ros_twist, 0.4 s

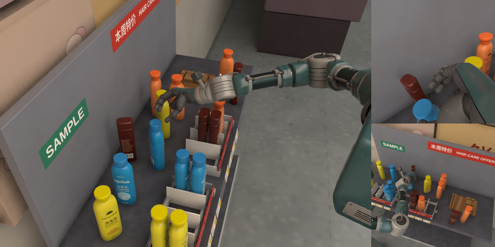R 680 -102 245, 35 68 -64, 89 -46 0, 54, tips 15 12 124, 24 81 125, 6 81 125, -10 40 66, -21 39 60. Base. Camera 119 600 975, 42 -63 -65, -83 -56 1

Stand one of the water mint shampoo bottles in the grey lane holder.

twist: {linear: {x: 0.024, y: 0.042, z: -0.078}, angular: {x: 0.00, y: 0.00, z: 0.00}}
gripper: {position: 0.043}
thumb: {thumb_x: 0.002, thumb_y: 0.025, thumb_z: -0.002}
index: {index_x: -0.001, index_y: -0.014, index_z: -0.001}
middle: {middle_x: 0.000, middle_y: -0.012, middle_z: -0.002}
ring: {ring_x: 0.000, ring_y: 0.000, ring_z: -0.006}
little: {little_x: -0.001, little_y: 0.000, little_z: -0.002}
cmd_vel: {linear: {x: 0.000, y: 0.000}, angular: {z: 0.000}}
